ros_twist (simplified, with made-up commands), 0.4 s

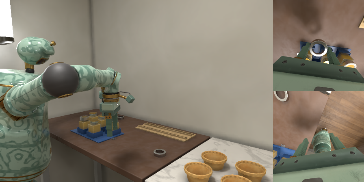R 420 -266 156, 0 0 -100, -45 -89 0, 72. L 495 285 116, 0 0 -100, 42 -91 0, 56. Base. Camera 262 -1080 435, 30 94 -14, 95 -31 -2

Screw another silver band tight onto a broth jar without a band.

right_twist: {linear: {x: 0.000, y: 0.000, z: 0.000}, angular: {x: 0.00, y: 0.00, z: 0.00}}
right_gripper: {position: 0.072}
left_twist: {linear: {x: -0.092, y: -0.171, z: 0.042}, angular: {x: 0.00, y: -0.01, z: 0.64}}
left_gripper: {position: 0.046}
cmd_vel: {linear: {x: 0.000, y: 0.000}, angular: {z: 0.000}}
